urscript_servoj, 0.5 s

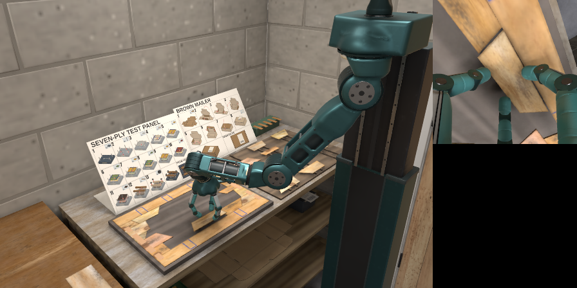R joints 57 30 68 -38 -102 -92, 274 -408 49, 1 6 -100, 88 47 4, 48, tips 0 -31 151, 30 17 153, -28 16 152. Torso joints 725. Base. Camera 1001 436 867, -61 -66 -44, -72 69 -3
servoj([0.9923, 0.5241, 1.1799, -0.6696, -1.7733, -1.6124])
rq_move(172)
set_thumb([0.000, -0.031, 0.151])
set_index([0.030, 0.017, 0.153])
set_middle([-0.028, 0.016, 0.152])
set_torso([0.725])
set_base([0.000, 0.000, 0.0000])

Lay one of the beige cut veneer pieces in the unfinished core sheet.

servoj([0.9921, 0.5245, 1.1373, -0.6646, -1.7403, -1.5850])
rq_move(198)
set_thumb([0.000, -0.029, 0.151])
set_index([0.023, 0.013, 0.151])
set_middle([-0.024, 0.013, 0.150])
set_base([0.000, 0.000, 0.0001])
